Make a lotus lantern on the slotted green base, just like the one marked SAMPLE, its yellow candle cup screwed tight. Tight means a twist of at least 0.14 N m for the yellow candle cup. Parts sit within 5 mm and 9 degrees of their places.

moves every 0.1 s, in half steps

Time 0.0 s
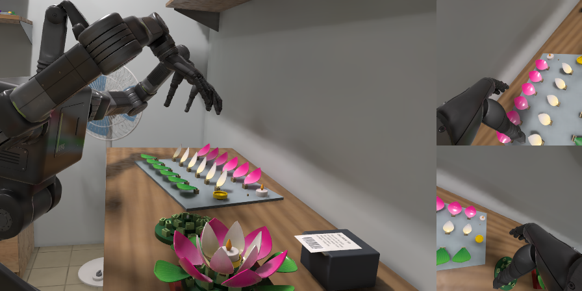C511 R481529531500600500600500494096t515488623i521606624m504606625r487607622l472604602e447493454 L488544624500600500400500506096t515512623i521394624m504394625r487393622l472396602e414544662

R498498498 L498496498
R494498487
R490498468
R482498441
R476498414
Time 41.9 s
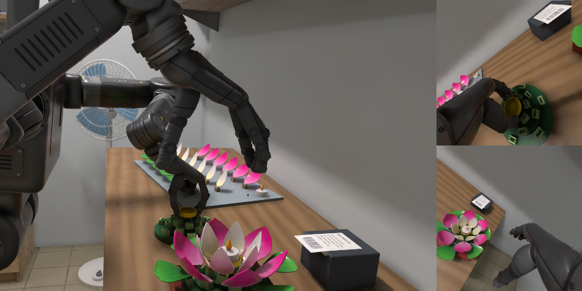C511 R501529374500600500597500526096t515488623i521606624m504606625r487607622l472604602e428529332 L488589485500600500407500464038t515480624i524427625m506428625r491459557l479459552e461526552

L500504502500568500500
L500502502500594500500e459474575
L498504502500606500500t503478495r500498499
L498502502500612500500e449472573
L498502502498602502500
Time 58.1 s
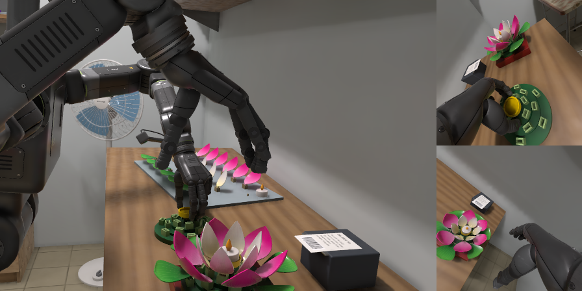C511 R501529374500600500597500525096t515488623i521606624m504606625r487607622l472604602e428529332 L487589485500600501438499579055t515489624i523418626m506418625r490460566l479461560e448514574

L500498502500432500500
L502498500500416500500
L502498500500398498500e541534451
L500498500500386498500
L500498500500384498500e558526409
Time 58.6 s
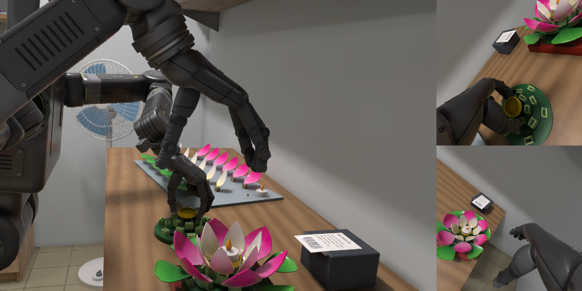C511 R501529374500600500597500526096t515488623i521606624m504606625r487607622l472604602e428529332 L487589485500600500401500511055t515489624i523418626m506418625r490460566l479461560e455523565

L500500500500402500500
L498498502502426500500t500497500i500502500m500502500
L497500504502458500500t500495500i500505500m500505500
Lt500495500m500505500
L498500502t500495500i500505500m500505500
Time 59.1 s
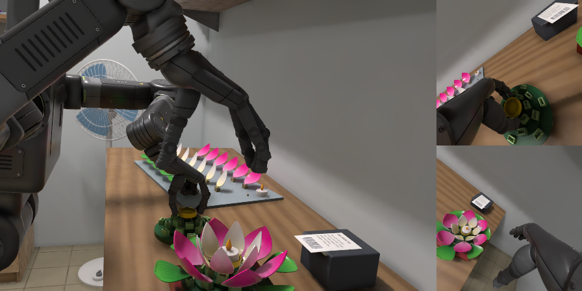C511 R501529374500600500597500525096t515488623i521606624m504606625r487607622l472604602e428529332 L488589485501600500410500456047t515485624i523422626m506422625r490460566l479461560e462527552

Lt500496500i500506500m500505500
Lt500496500i500506500m500505500
Lt500496500i500501500m500505500
Lt500497499i500503499m500502499
Lt501489498i499507498m500505498r500500498l500499498
Lt501485497i499510498m500507497r500500497l500500497
Lt501484497l501500497
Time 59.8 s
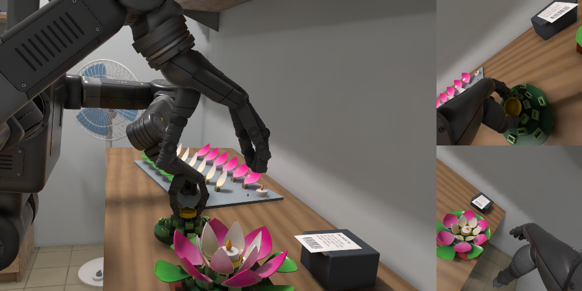C511 R501529374500600500597500526096t515488623i521606624m504606625r487607622l472604602e428529332 L488589485500600500410500457039t515481624i524427625m506427625r490460564l479461558e462527552

L498500502t501484497m500508498r500500497l501500497
L498502502r500500497
L500504502t502484497l500500498
Lt502483497i499510498r500500497l500500498
Lt502481496i499511498m500509498l500500498
Lt502480496r500499497l500499498
Ll500499498
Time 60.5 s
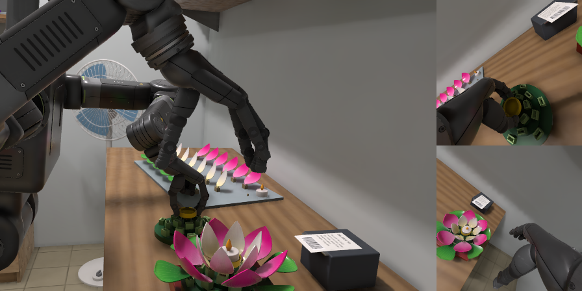C511 R501529374500600500597500526096t515488623i521606624m504606625r487607622l472604602e428529332 L488589485500600500410500457038t515481624i524427625m506428625r491460559l479460553e462528552

L498502502500508500500m500509497
L498502502500530500500r499499498l500499499e491486519
L500502502500558500500
L500502502500584502500
L498502502500602502500r500498499l500499499e452478580
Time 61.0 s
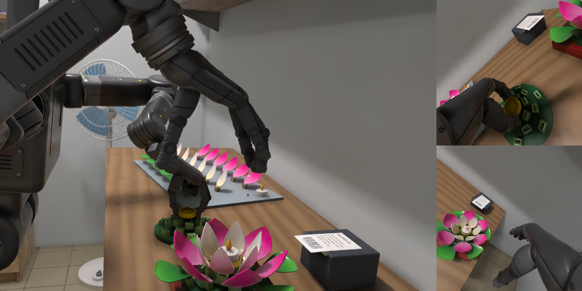C511 R501529374500600500597500526096t515488623i521606624m504606625r487607622l472604602e428529332 L488589485500600500400500492038t515480624i524427625m506428625r490459556l478459552e458524560

L498502502500610500500e449470575
L498502502498606500500
L498502502498592500500e469462536
L496502501498582500500e484448510
L495502503500572500500
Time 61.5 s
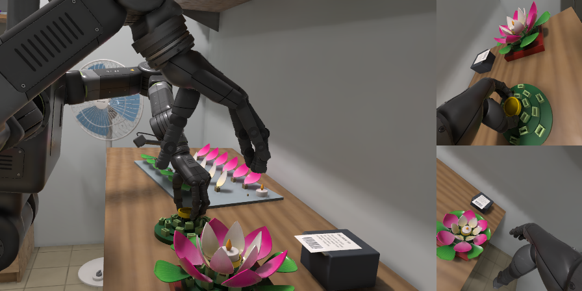C511 R501529374500600500597500525096t515488623i521606624m504606625r487607622l472604602e428529332 L488590484500600501430499571038t515480624i524427625m506428625r490457556l478458551e449514572

L497502504500562500500
L499502504498556500500
L500502502498554500500e501542508
L500502502500558502500e499590518
L498502502500572502500e505616505
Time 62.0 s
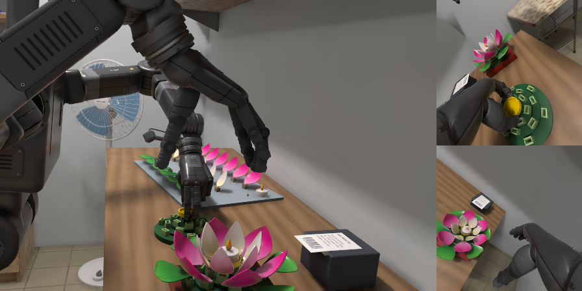C511 R501529374500600500597500526096t515488623i521606624m504606625r487607622l472604602e428529332 L488589484501600501475499597038t515480624i524427625m506428625r490457556l478458551e448517573

L497502504500582502500
L497502504500594500500
L497502504500604500500
L497502504500608502500
L497502504500612502500
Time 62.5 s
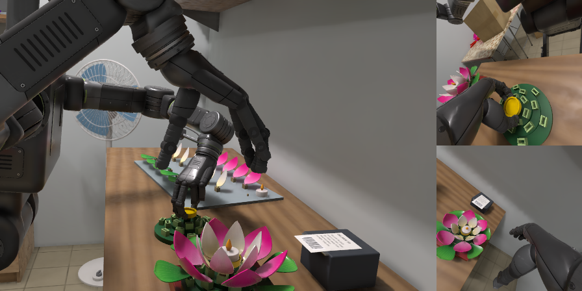C511 R501529373500600500597500525096t515488623i521606624m504606625r487607622l472604602e428529332 L488590484501600500555499584038t515480624i524427625m506427625r490457556l478458551e456533562

L497502504500614502500e548498404
L497502504502610500500e544480403
L497502504502612500500
L497500504502612500500e527482413
L497502504502612500500
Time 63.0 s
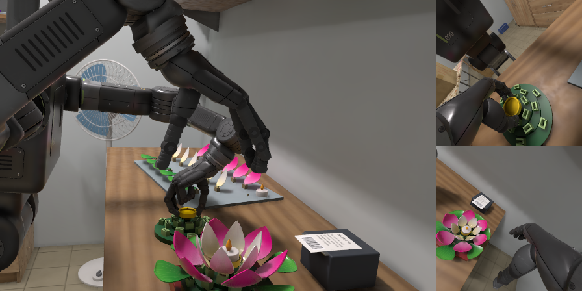C511 R501529374500600500597500525096t515488623i521606624m504606625r487607622l472604602e428529332 L488590484500600499600500499038t515480624i524427625m506428625r490457556l478458551e466531539

L497502504502610500500
L499500504502592500500
L499500504502570500500
L499500504502542500500
hold
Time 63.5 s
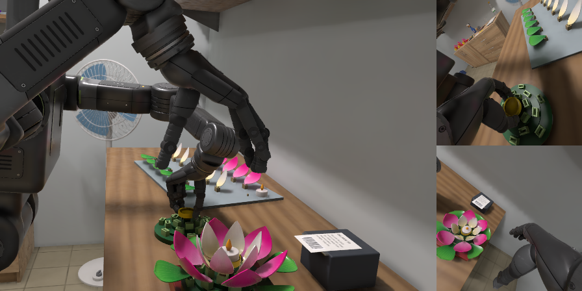C511 R501529374500600500597500526096t515488623i521606624m504606625r487607622l472604602e428529332 L488590484500600500575500434038t515480624i524427625m506428625r490457556l478458551e467528530

L500500502500504500500
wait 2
Lt501488498i499507499m500505499
Lt500498500i500501500m500501500
Lt500501500i500499500m500499500
Lt500501500i500499500m500499500
Lt500502500i500498500m500498500
Lt500502500i500498500m500497500
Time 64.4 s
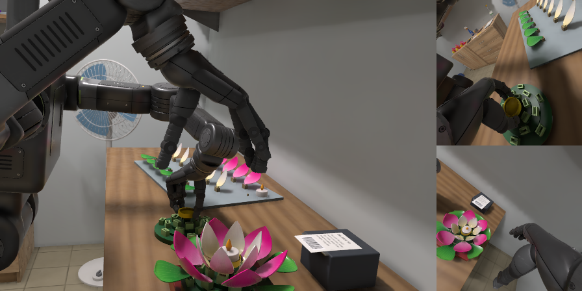C511 R501529374500600500597500526096t515488623i521606624m504606625r487607622l472604602e428529332 L488590484500600500574500433042t515483624i524425626m506426625r490457556l478458551e467528530

Lt500507500i500492500m500492500r500502502l500501502
Lt500505500i500494500r500501504l500501503
Lm500496500r500502507l501502506
L498498502r500501506l500501504
L498498502500490500500r500500504
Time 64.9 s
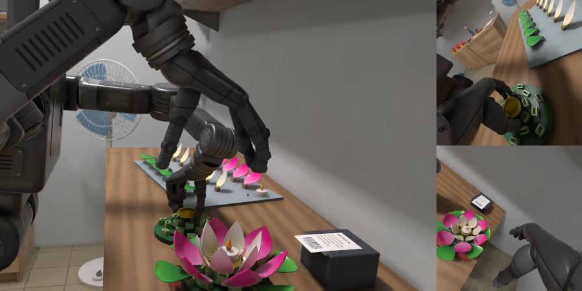C511 R501529374500600500597500526096t515488623i521606624m504606625r487607622l472604602e428529332 L488590484500600500574500433054t515488624i524418626m506418625r490459562l478460556e467528530

L498498502500468500500r500500502l500500502
L500496502500440500500r500500502
L499496504500410500500e495502532
L500496502500390500500r500500502l501500501e491490551
L500496502498382500500r500501501
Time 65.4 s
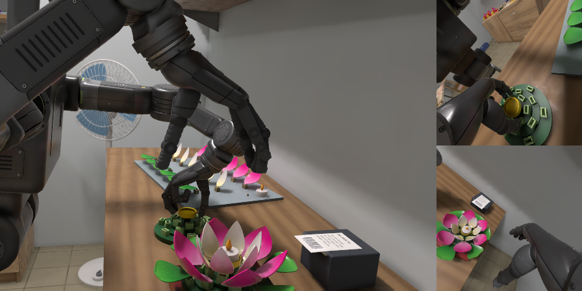C511 R501529374500600500597500526096t515488623i521606624m504606625r487607622l472604602e428529332 L488589485500600501599500487055t515488624i524418626m506418625r490459565l478460558e466529537

L498498502498380500500
L497498504498380500500l500501501
L500498502498378500500e455504601
L498498502498380500500
L498498502498384498500e446482591
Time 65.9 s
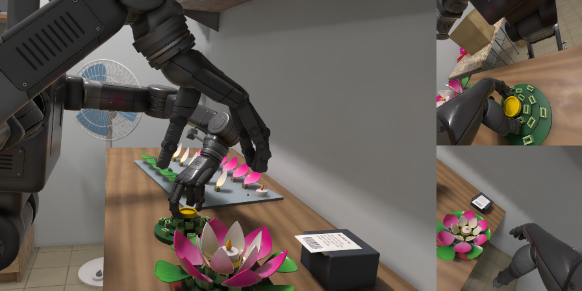C511 R501529374500600500597500526096t515488623i521606624m504606625r487607622l472604602e428528332 L488589485500600501558499581055t515488624i524418626m506418625r490460566l479461559e457531561

L498498502498388498500
L498496500498398500500
L498496500498414500500e470452538
L496498499498430498500
L498498502498440498500e491444505
